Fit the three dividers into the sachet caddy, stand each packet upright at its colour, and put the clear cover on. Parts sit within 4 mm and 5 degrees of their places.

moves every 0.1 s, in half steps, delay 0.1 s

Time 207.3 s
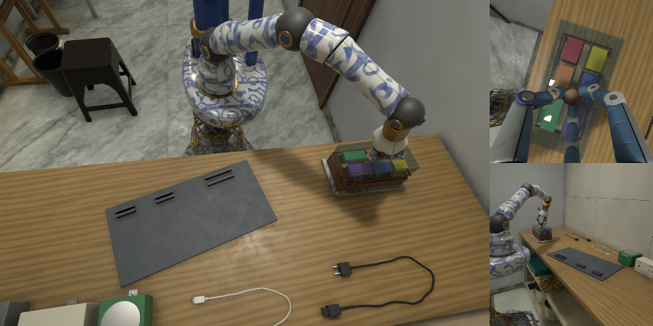C560 R624669355531593517496519402024t500481646i517511647m484512646e542594395

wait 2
Ri483493492m516490491
R500496500
R499494502500502500500
R499492502500504500500
R499492502499504502500
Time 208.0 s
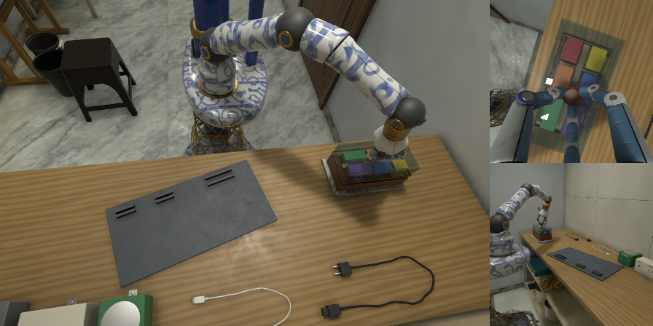C560 R624668355531593517496519402024t500481646i517512647m483512646e542594396

R499496502499504502500
hold
hold
R500496500
hold
hold
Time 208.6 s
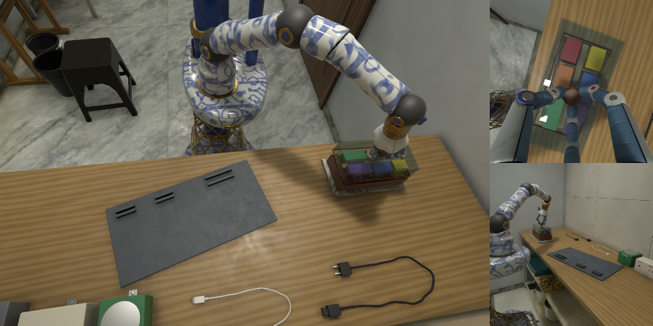C560 R624668355531594516493519402024t500481646i516512647m483512646e542593396

hold
R500498500498496499500
R500496500497494498500
R499496502497496498500i484491492m517491491
hold
hold
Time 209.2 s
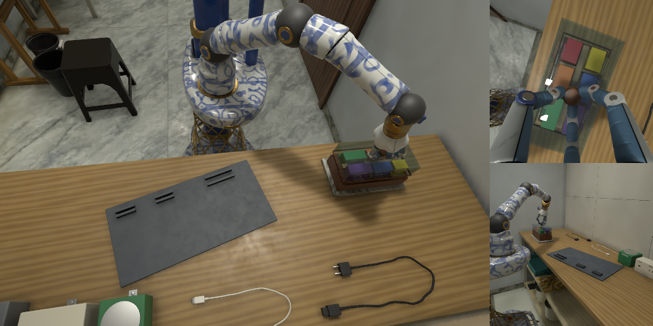C560 R624667356532594515496517401024t500481646i517512647m483512646e542592397

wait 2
R498500499
R498502499
R500504500
R500504500
R500504500
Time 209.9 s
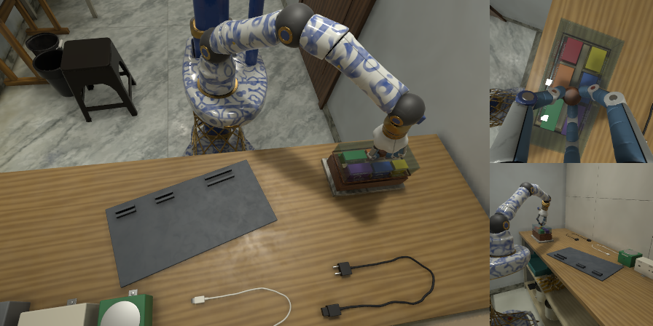C560 R624668355532594515496517401024t500481646i517512647m483512646e542593397

R498504499
R499504502
R499502502
R500504500
R498506499
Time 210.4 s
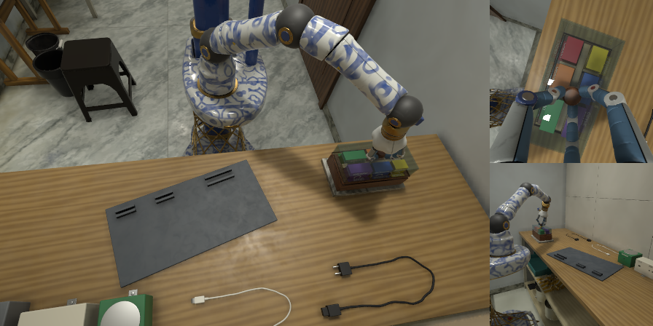C560 R624670356532594515496517401024t500481646i517512647m483512646e542593396

R498508499
R500506500
R500504500
hold
R500498500
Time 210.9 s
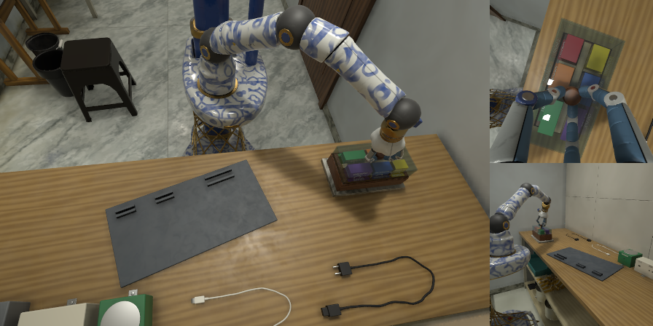C560 R624672355532594515496517401024t500481646i517512647m483512646e542594396

R500498500
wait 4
Rt500510495i485492492m516492492
Rt500505498i493496497m507496497
Rt500499500i500500501m499500500
Ri501501500
Rt500499500i501501500m499501500
Rt500498499i502501499m499501499
Rt500498500m498501500
hold
Rt500498500i502500500m499500500
R494486499t500498500m499499500
R487464494
